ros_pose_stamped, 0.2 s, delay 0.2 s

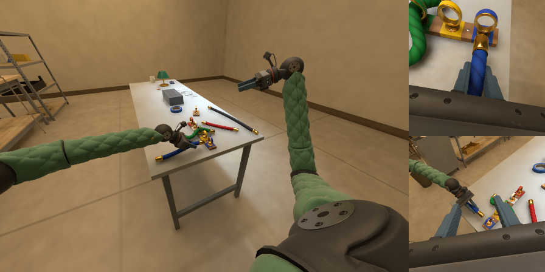R 619 -529 377, 60 70 -39, 76 -65 0, 60. L 720 -317 49, 2 -75 -66, -100 4 -7, 23. Camera 139 -51 543, 72 -42 -56, -50 -86 0
right_pose: {position: {x: 0.6189, y: -0.5285, z: 0.3775}, orientation: {x: -0.756, y: -0.350, z: -0.501, w: 0.233}}
right_gripper: {position: 0.0597}
left_pose: {position: {x: 0.7201, y: -0.3169, z: 0.0493}, orientation: {x: 0.618, y: -0.668, z: 0.309, w: 0.274}}
left_gripper: {position: 0.0227}

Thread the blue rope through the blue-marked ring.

right_pose: {position: {x: 0.6192, y: -0.5287, z: 0.3772}, orientation: {x: -0.756, y: -0.351, z: -0.500, w: 0.233}}
left_pose: {position: {x: 0.7196, y: -0.3190, z: 0.0495}, orientation: {x: 0.616, y: -0.667, z: 0.313, w: 0.277}}
left_gripper: {position: 0.0000}
